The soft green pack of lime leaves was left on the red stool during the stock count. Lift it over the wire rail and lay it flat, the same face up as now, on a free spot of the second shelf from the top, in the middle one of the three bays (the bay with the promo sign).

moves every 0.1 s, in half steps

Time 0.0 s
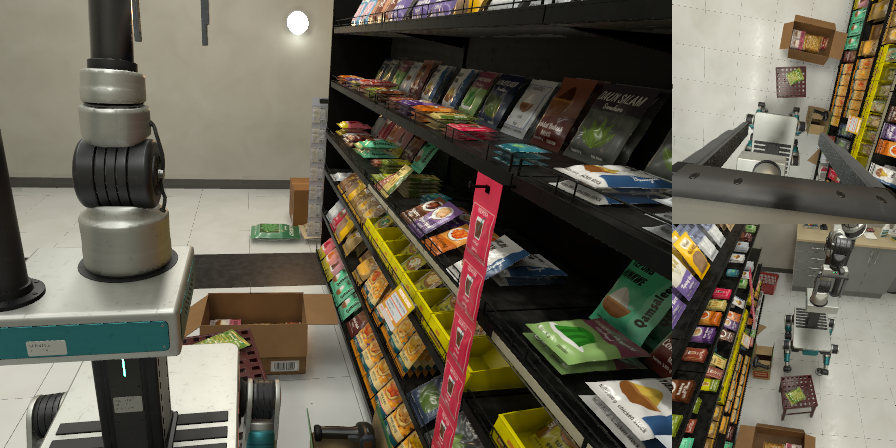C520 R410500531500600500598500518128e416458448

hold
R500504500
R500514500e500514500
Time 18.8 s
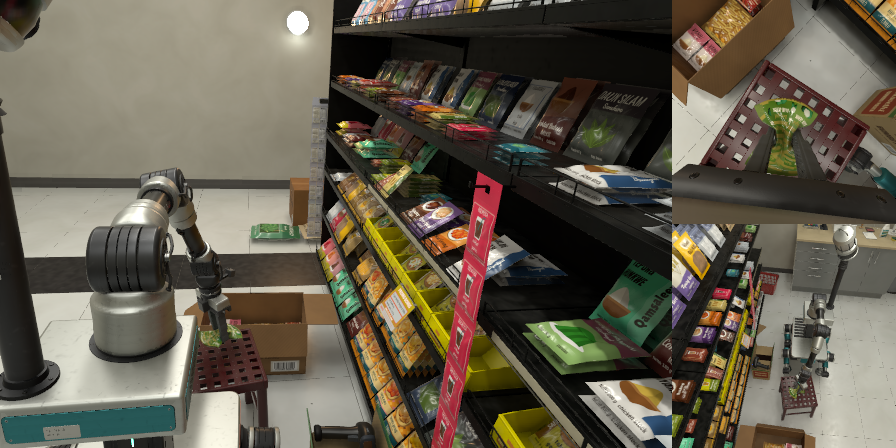C520 R419725584513598512570500429033e402583526

hold
hold
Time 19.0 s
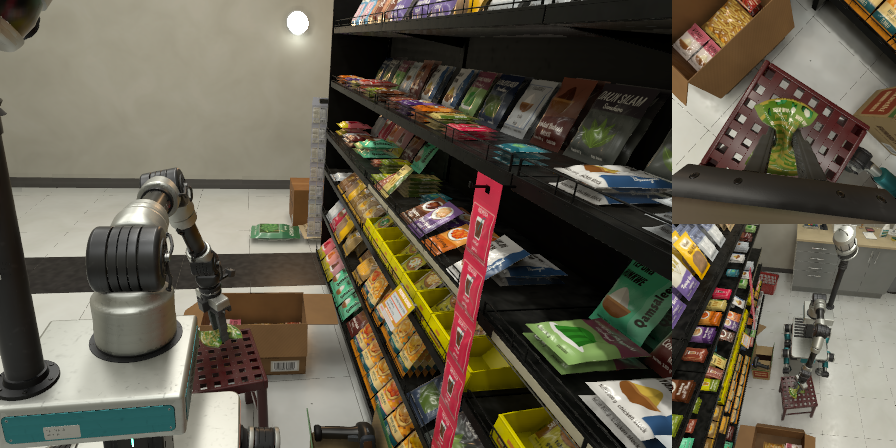C520 R419725584513598512570500429033e402583526

hold
hold
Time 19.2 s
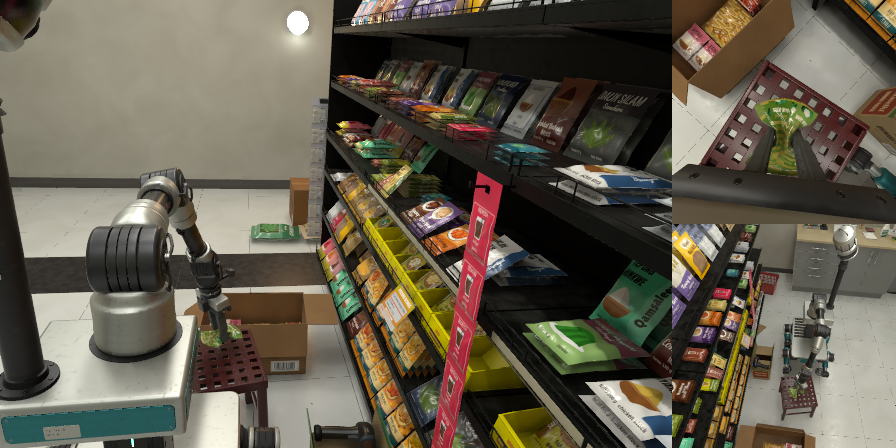C520 R419725584513598512570500429033e402583526

hold
hold
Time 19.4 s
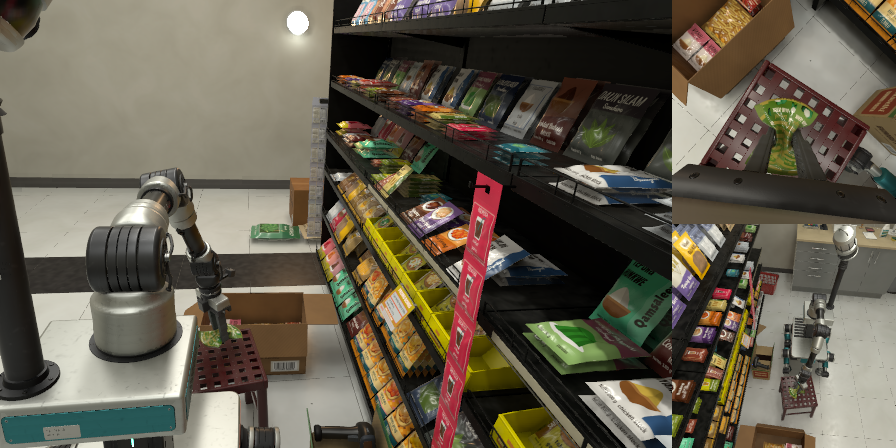C520 R419725584513598512570500429033e402583526

hold
hold
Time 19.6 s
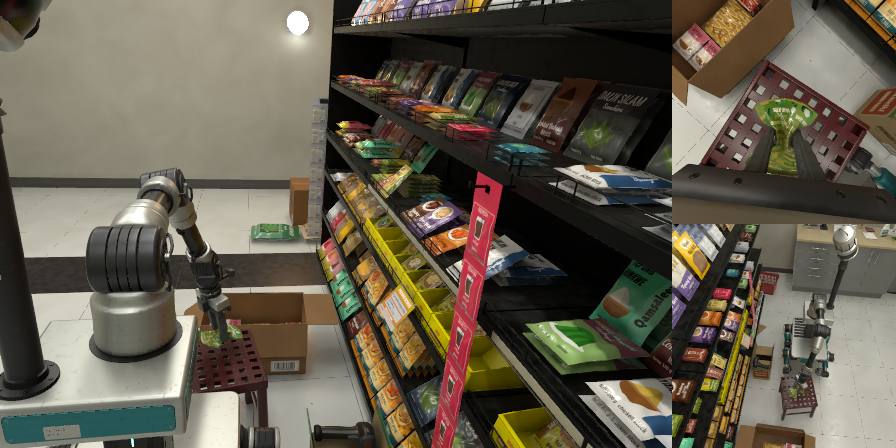C520 R419725584513598512570500429033e402583526

R500484500
R502468500
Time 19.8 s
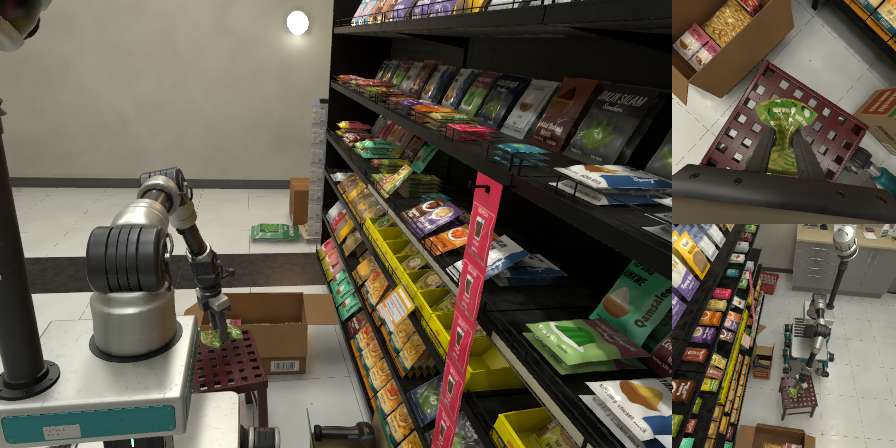C520 R419724584513598512570500429033e402583526

R504442501
R508424500
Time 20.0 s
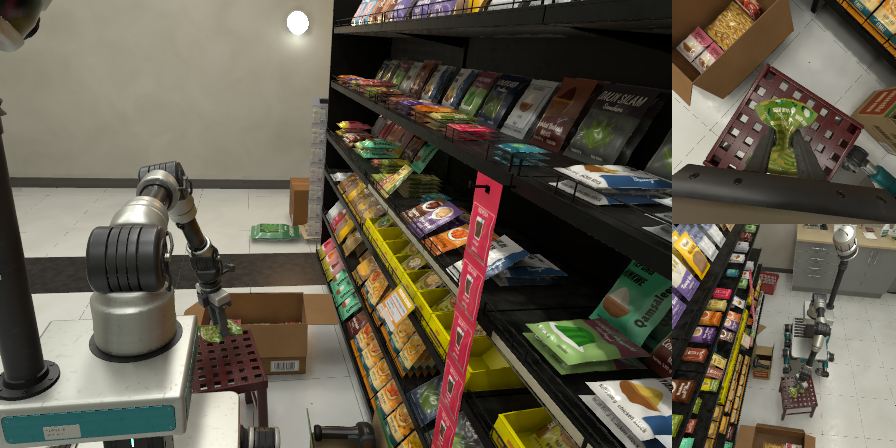C520 R420719584513598512570500429033e402579525

R513400501502502500500
R518382500502502498500
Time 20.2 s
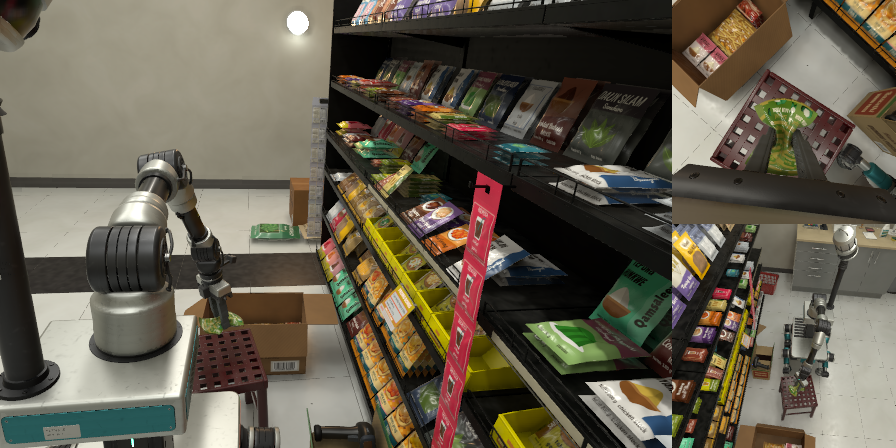C520 R421711584513598513570500428033e402571525

R523370501502502498500
R527366500502502498500
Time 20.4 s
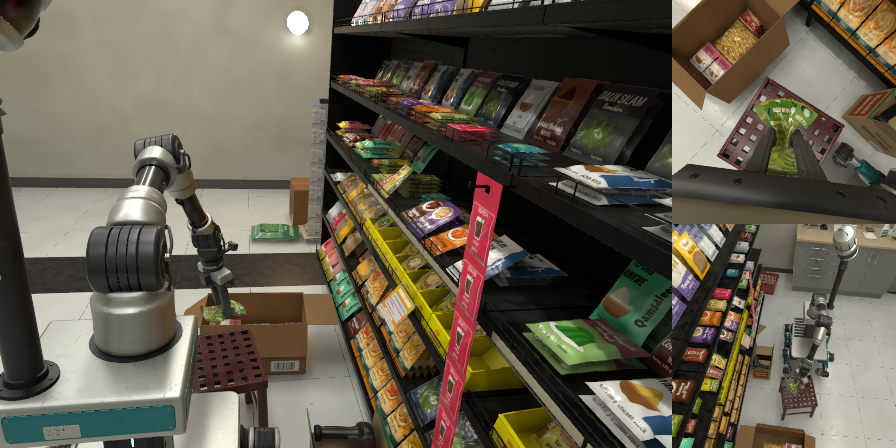C520 R423699584514598514570500428033e402562522

R533366501502504498500
R537366500503504495500
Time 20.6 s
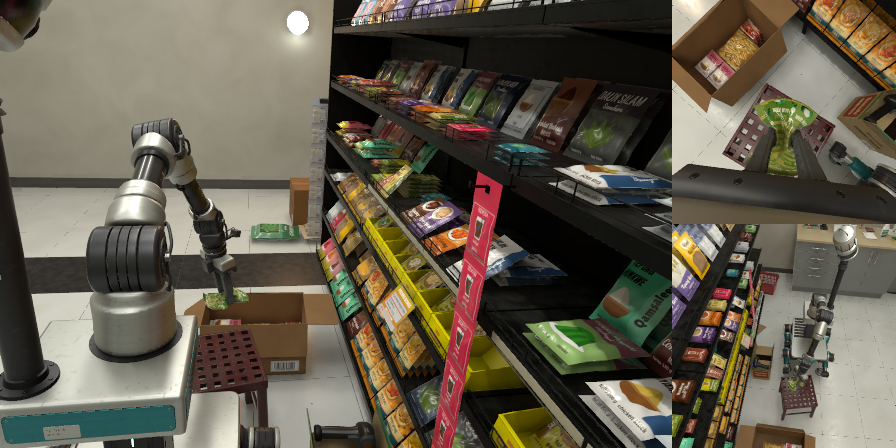C520 R425691584514598514569501428033e403553519

R541366501503504495500
R543368499503504495500
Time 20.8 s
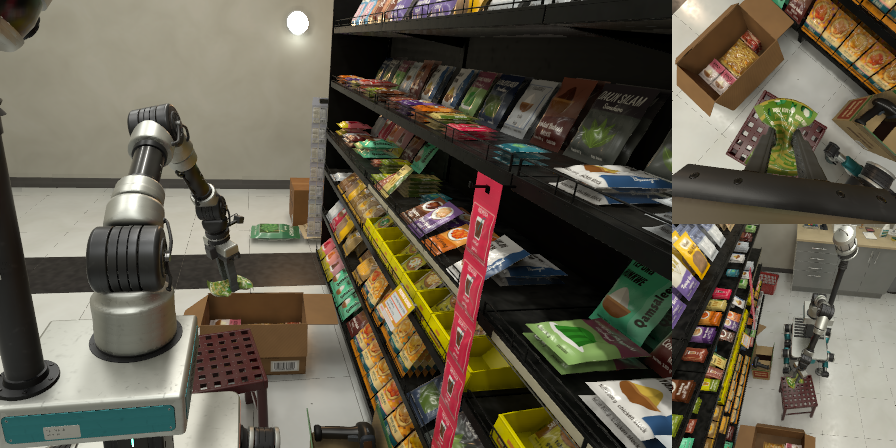C520 R429676584516598515568501427033e403544516

R547370500503506495500
R549370500503506495500
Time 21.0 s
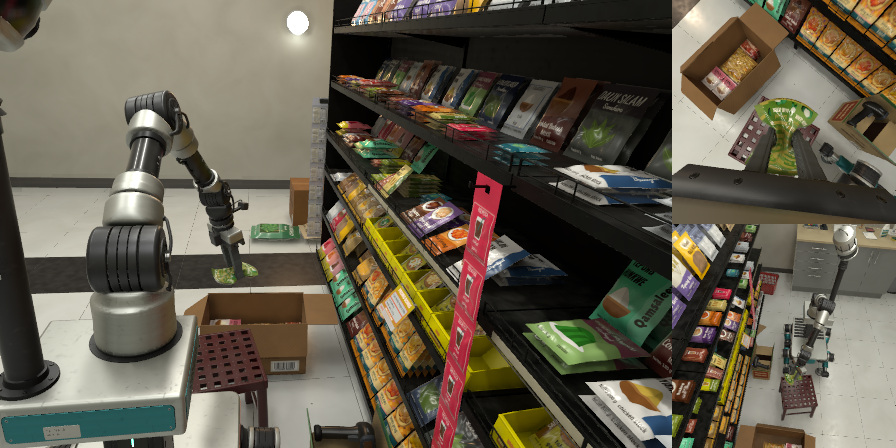C520 R433665584517597516567500426033e405537512

R553372499505506493500
R557372498505506493500
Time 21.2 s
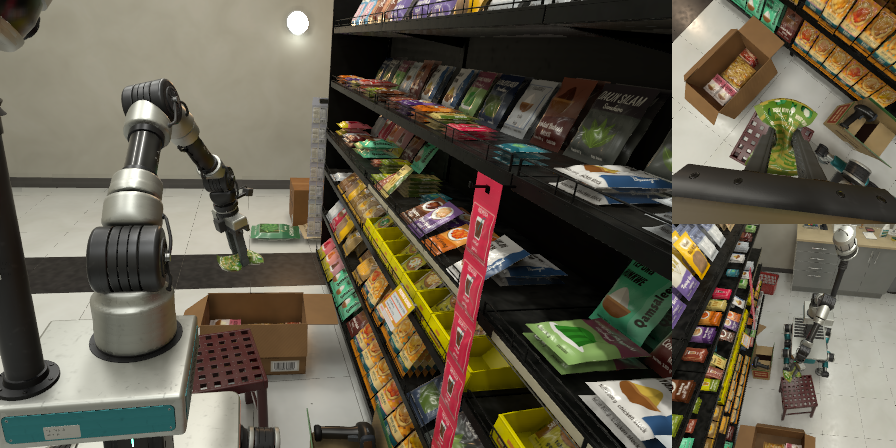C520 R437657584519597517566501425033e405531507

R560374495505506493500
R563374497505506493500
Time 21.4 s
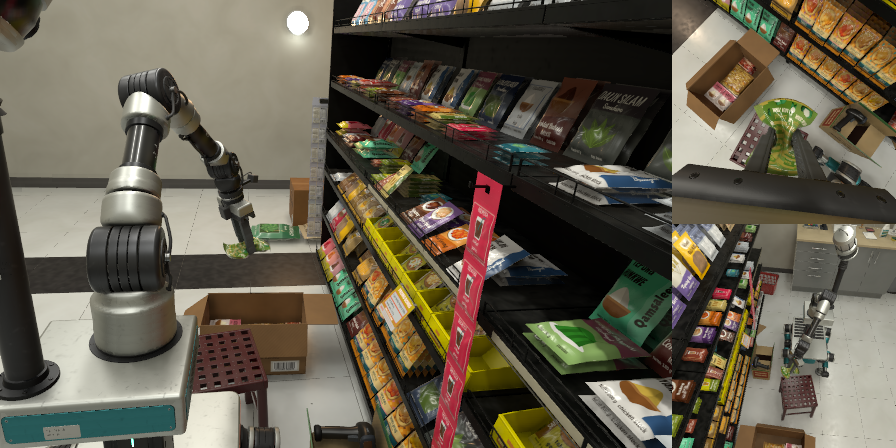C520 R443643584521596519564500423033e406525503

R564376492505506493500
R568378491505506493500
